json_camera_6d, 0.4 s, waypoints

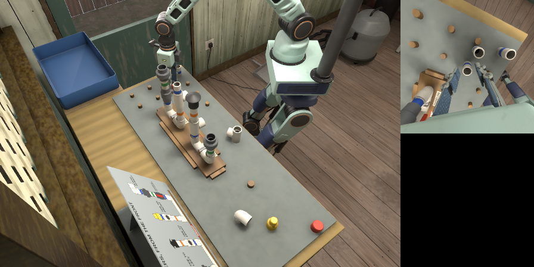R -126 -231 1260, 1 61 79, 31 -76 58, 46. Base. Camera 926, -1 -61 -79
{"arm": {"position": [-0.126, -0.231, 1.260], "rotation": [-0.951, -0.239, 0.199, 0.310, -0.755, 0.578], "gripper": 0.046}, "base": [0.000, 0.000, 0.000]}

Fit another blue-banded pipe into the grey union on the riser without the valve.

{"arm": {"position": [-0.126, -0.231, 1.260], "rotation": [-0.948, -0.244, 0.203, 0.317, -0.753, 0.576], "gripper": 0.000}, "base": [0.000, 0.000, 0.000]}
